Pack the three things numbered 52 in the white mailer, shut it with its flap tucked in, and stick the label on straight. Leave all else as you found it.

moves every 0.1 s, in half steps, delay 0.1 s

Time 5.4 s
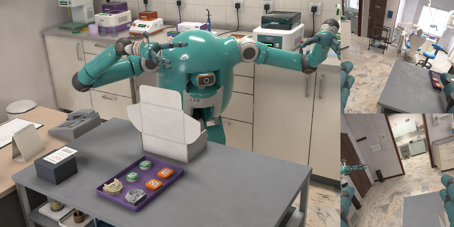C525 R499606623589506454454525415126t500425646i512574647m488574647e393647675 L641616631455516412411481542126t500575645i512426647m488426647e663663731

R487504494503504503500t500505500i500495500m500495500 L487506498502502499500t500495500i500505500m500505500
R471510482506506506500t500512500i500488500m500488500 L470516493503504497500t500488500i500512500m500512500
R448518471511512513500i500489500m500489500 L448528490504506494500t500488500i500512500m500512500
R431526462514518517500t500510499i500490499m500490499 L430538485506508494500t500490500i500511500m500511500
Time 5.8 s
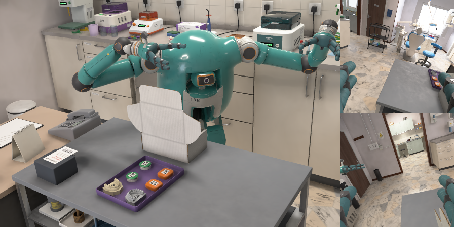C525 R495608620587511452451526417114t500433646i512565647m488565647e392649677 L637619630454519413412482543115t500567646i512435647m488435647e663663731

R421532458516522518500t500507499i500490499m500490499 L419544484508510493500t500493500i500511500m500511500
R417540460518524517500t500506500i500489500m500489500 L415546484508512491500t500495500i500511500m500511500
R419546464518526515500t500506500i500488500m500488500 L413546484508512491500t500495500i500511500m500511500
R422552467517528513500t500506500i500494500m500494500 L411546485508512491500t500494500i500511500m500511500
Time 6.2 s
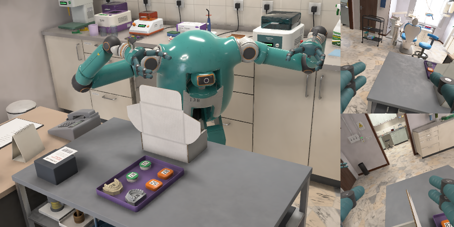C525 R480615612577526442437528428095t500442645i512554646m488554646e391650681 L621627628449525418414484548095t500558646i512446647m488446647e663662730

R425560470514532512500t500508500i500495500m500495500 L411546485510510492500t500492500i500511500m500511500
R429566471513532508500t500508500i500496500m500496500 L412546487510510492500t500492500i500511500m500511500
R436570471511532507500t500499500i500497500m500497500 L412546487510510491500t500491500i500512500m500512500
R441574469509534508500t500508501i500489500m500489500 L411546485510508491500t500491500i500512500m500512500
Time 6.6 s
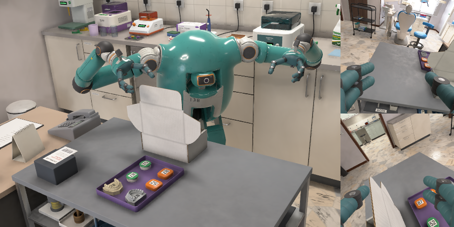C525 R461630604558540429419530450078t500451645i512546647m488546647e390656690 L599639624444535425417486554072t500549646i512461647m488461647e665652724

R449580466509534508500t500503500i500499500m500499500 L412546482511506490500t500491500i500512500m500512500e501448439
R454582462509532508500t500504500 L413546480511504488500t500491500i500506500m500506500e492474416
R461584458509532510500t500501499 L413544480513504487500t500489500i500506500m500506500e482506399
R464584455512532511500 L412546482513502487500t500488500e467528387
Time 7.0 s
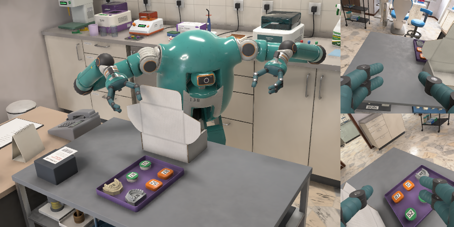C525 R449648596537548420407528474071t500454646i512543647m488543647e389658694 L580649621445546430418489557049t500538646i512472647m488472647e664647706

R467576452514530510500 L410546489512502486500t500497499i500504499m500504499e453536383
R467568450518526511500 L410548494512500486500t500489497i500509498m500509498
R467560452523522512500 L410548496512500486500t500496499i500502499m500502499
R468552454527520510500 L410548496512500486500t500489498i500505499m500505499
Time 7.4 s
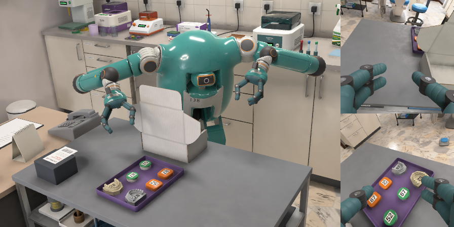C525 R441664585515560422402522498072t500455645i512544647m488544647e390651686 L560660619450557435418492557032t500527645i512479646m488479646e651654681

R469542456529518512500 L410548496510500486500t500500501i500496501m500496501
R467534458531516511500 L410548496509498489500i500496501m500496501
R465528463530514509500 L410548494509498489500
R466526467532512508500 L410548494509500489500
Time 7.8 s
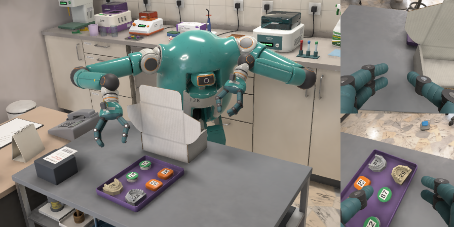C525 R435673577502575433402514513072t500455645i512544647m488544647e392642677 L543669618456566439417496556030t500524645i512477646m488477646e637658667

R469522468530508509500 L414546494509502489500
R475516470528506510500 L423544496508500491500
R482512478521506508500 L442532498504500494500
R489508487515504506500 L462522500503500497500
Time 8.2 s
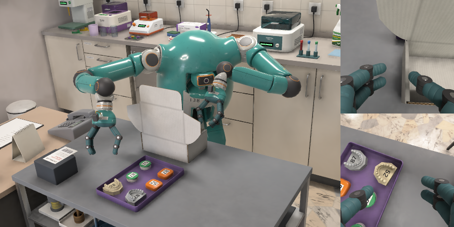C525 R427678570493588453403504522072t500455645i512544647m488544647e399643663 L524680617462573443417499556033t500526645i512476647m488476647e617662655

L481510500
R499500498
R500498500500500500500
R500500500
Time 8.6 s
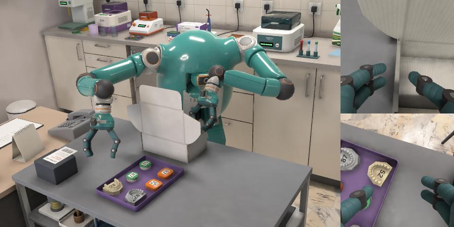C525 R426679569490591459403500524072t500455645i512544647m488544647e402644659 L519683617463574444417500556033t500526645i512476647m488476647e612662653

L499502498
L496516495500502500500
L492530490
L491536484
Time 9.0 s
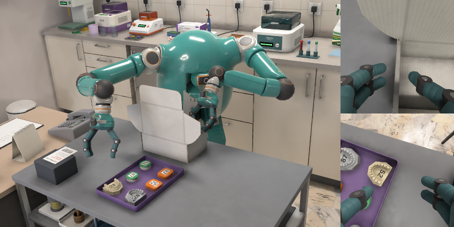C525 R426679569490591459403500524072t500455645i512544647m488544647e402644659 L519684616462574445417500556033t500526645i512476647m488476647e612663653

L487536481
L487532479
L487528481500502500500
L491520486
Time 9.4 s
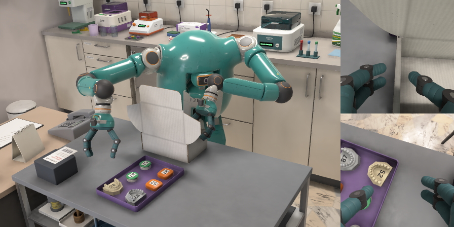C525 R426679569490591459403500524072t500455645i512544647m488544647e402644659 L516692612462574445417500556033t500526645i512476647m488476647e610667654

L495514491
L496508495
hold
hold
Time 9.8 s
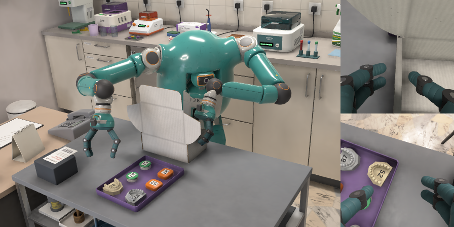C525 R426679569490591459403500524072t500455645i512544647m488544647e402644659 L515695610462574445418500557033t500526645i512476647m488476647e609668654

Lt500496500i500504500m500504500
Li500505500m500505500
Lt500495500i500505500m500505500
Lt500496500i500505500m500505500
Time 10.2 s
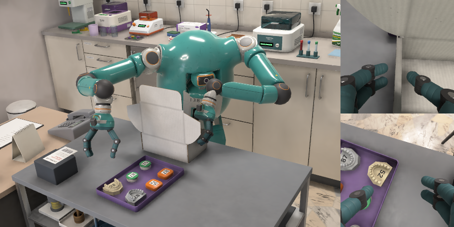C525 R426679569490591459403500524072t500455645i512544647m488544647e402644659 L515695610462574445418500557027t500522645i512479647m488479647e609668654

Lt500496500i500505500m500505500
Lt500496500i500505500m500505500
Lt500496500i500505500m500505500
Lt500496500i500505500m500505500
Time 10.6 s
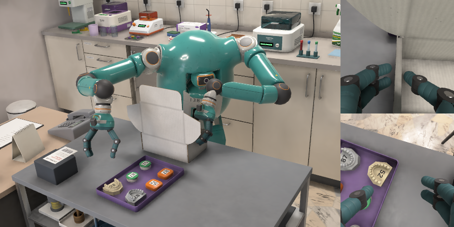C525 R426679569490591459403500524072t500455645i512544647m488544647e402644659 L515695610462574445418500557016t500518645i512484647m488484647e609668654

Lt500496500i500505500m500505500
Lt500496500i500505500m500505500
Lt500496500i500505500m500505500
Lt500499500i500501500m500501500
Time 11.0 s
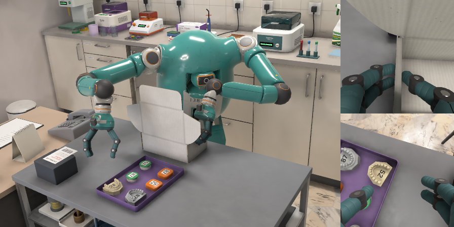C525 R426679569490591459403500524072t500455645i512544647m488544647e402644659 L515695610462574445418500557007t500514646i512489647m488489647e609668654

Lt500494498i500505498m500505498
Lt500489495i500509496m500509496
Lt500485492i500511494m500511494
Lt500486493i500511495m500511495
Lt500485493i500512495m500512495
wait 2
L505498496
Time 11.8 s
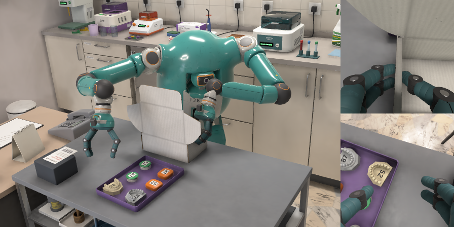C525 R426679569490591459403500524072t500455645i512544647m488544647e402644659 L515695610462574445418500557005t500512645i512491646m488491646e609668654

L510498492
L519500487
L528500482
L536500476
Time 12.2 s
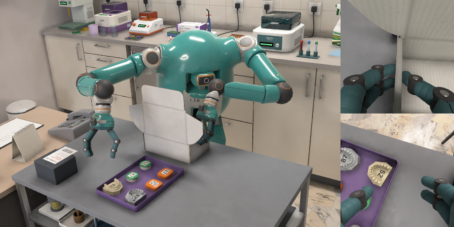C525 R426679569490591459403500524072t500455645i512544647m488544647e402644659 L518695608462574445418500557004t500512645i512491646m488491646e611668655

L543498471
L547498470
L548500467
L550500467
